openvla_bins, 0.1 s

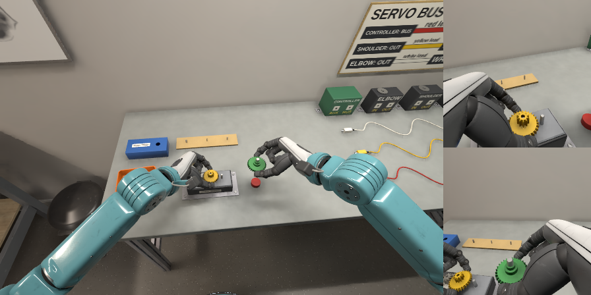R 93 41 539, -71 39 59, 8 -78 61, 26, tips 14 20 124, 14 76 125, 6 45 63. L -33 78 596, 61 43 67, 12 78 -61, 24, tips 15 -20 124, 15 -73 125, 6 -45 63. Base. Camera 1335, 0 -62 -79

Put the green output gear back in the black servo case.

128 128 128 128 128 128 29 128 128 128 128 128 128 128 128 128 128 128 128 128 128 128 24 127 128 128 128 128 128 128 128 128 128 128 128
